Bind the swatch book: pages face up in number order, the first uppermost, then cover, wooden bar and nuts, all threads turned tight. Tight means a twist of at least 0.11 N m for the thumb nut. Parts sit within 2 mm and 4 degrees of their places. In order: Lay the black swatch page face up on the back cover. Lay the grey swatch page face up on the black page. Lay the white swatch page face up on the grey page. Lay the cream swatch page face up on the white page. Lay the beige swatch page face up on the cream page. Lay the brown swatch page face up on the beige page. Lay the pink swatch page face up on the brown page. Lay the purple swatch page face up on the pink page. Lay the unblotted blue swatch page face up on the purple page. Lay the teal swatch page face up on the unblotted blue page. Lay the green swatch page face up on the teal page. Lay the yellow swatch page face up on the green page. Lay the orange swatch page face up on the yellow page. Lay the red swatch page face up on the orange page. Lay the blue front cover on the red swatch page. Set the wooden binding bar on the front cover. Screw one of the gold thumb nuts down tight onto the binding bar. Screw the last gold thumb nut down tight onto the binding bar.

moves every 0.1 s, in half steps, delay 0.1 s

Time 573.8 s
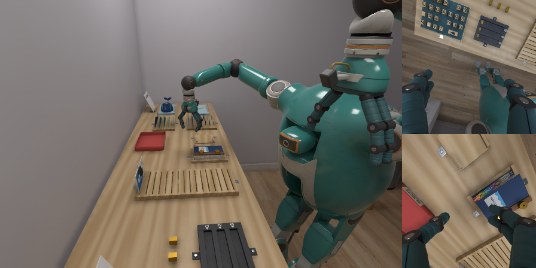C523 R485608523501600500588499452070t500456644i512543645m488543645e549537560 L566543343500600501466500594126t500575645i512426647m488426647e639496331

hold
hold
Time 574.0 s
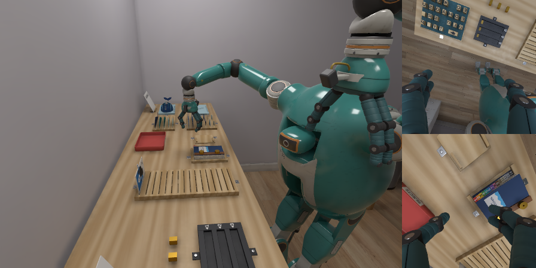C523 R485608523501600500588499452070t500456644i512543645m488543645e549537560 L566543343500600501466500594126t500575645i512426647m488426647e639496331

done
